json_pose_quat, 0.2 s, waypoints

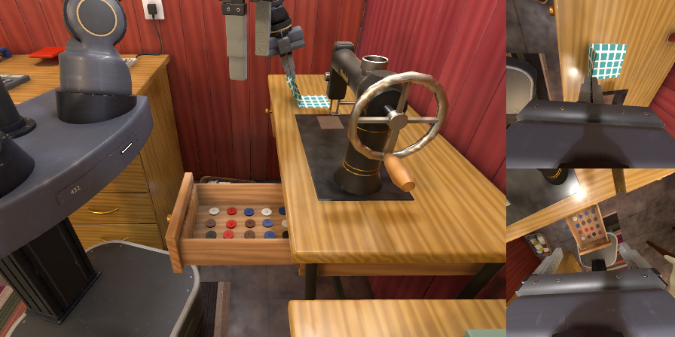R 443 48 1018, 0 0 -100, 0 -100 0, 110. L 432 509 848, 29 8 -96, 92 26 30, 2. Camera 559 -362 1130, -22 78 -58, 96 27 0
{"right": {"position": [0.443, 0.048, 1.018], "rotation": [0.001, 1.000, 0.000, -0.001], "gripper": 0.110}, "left": {"position": [0.432, 0.509, 0.848], "rotation": [0.092, 0.596, 0.789, 0.118], "gripper": 0.002}}

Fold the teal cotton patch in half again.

{"right": {"position": [0.443, 0.048, 1.017], "rotation": [0.000, 1.000, 0.000, -0.001]}, "left": {"position": [0.449, 0.514, 0.851], "rotation": [0.022, 0.603, 0.797, 0.031], "gripper": 0.000}}
